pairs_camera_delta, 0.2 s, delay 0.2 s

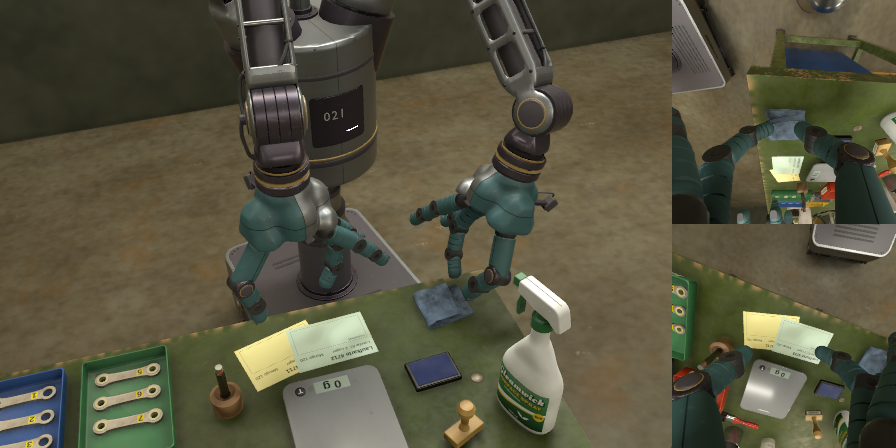R -73 118 1185, 3 78 63, 82 -38 43, 109, tips 0 -70 232, 37 164 206, 0 67 235, -37 164 206. L 243 99 1295, -27 82 51, 31 58 -76, 34, tips 0 32 232, 37 -164 207, 0 -30 234, -37 -164 207. Camera 966, -5 -77 -63

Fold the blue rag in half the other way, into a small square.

R: position x=+0 y=+0 z=+0 grip=+1 thumb thumb_x=+0 thumb_y=+0 thumb_z=+0 index index_x=+0 index_y=+0 index_z=+0 middle middle_x=+0 middle_y=+0 middle_z=+0 ring ring_x=+0 ring_y=+0 ring_z=+0 | L: position x=+3 y=+8 z=+8 rotation rx=+0.1 ry=-0.6 rz=-0.5 grip=-1 thumb thumb_x=+0 thumb_y=+0 thumb_z=+0 index index_x=+0 index_y=-1 index_z=+0 middle middle_x=+0 middle_y=+0 middle_z=+0 ring ring_x=+0 ring_y=+0 ring_z=+0
